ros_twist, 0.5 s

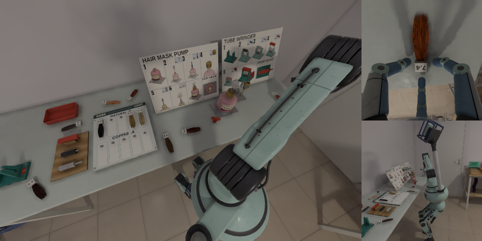R -55 -628 21, 0 0 -100, -87 -49 0, 51, tips 0 -34 146, 29 17 146, -29 17 146. Base. Camera 27 165 598, 39 -34 -86, -66 -75 0

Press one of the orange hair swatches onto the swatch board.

twist: {linear: {x: 0.003, y: 0.003, z: -0.003}, angular: {x: 0.00, y: 0.00, z: 0.00}}
gripper: {position: 0.028}
thumb: {thumb_x: 0.000, thumb_y: 0.024, thumb_z: 0.000}
index: {index_x: -0.021, index_y: -0.013, index_z: 0.000}
middle: {middle_x: 0.019, middle_y: -0.011, middle_z: -0.001}
cmd_vel: {linear: {x: 0.000, y: 0.000}, angular: {z: 0.000}}
